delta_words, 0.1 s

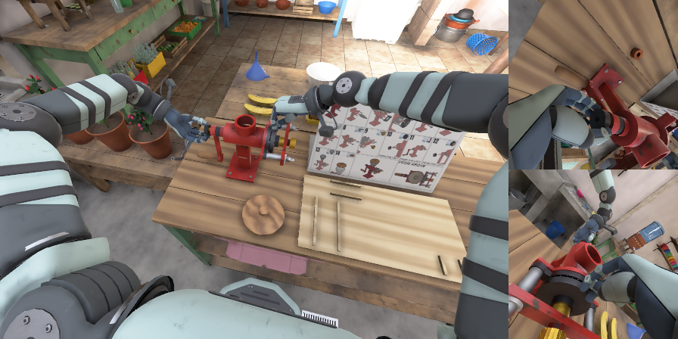R 64 388 415, -23 97 10, -89 -26 37, 0, tips 12 53 98, 20 39 102, 4 34 101, -8 37 47. L -149 436 461, 98 0 -21, 2 -100 8, 28, tips 13 -21 104, 18 -62 106, 3 -61 105, -11 -56 102. Base. Camera 608, 0 82 58, 100 0 0

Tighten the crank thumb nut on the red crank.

R right 1 down 7 tipaway 0 open 1t499488506i501505502m500506503r500500500 L away 1 tipaway 0 close 16t499493499i500505499m500502499r500503500 B500500500
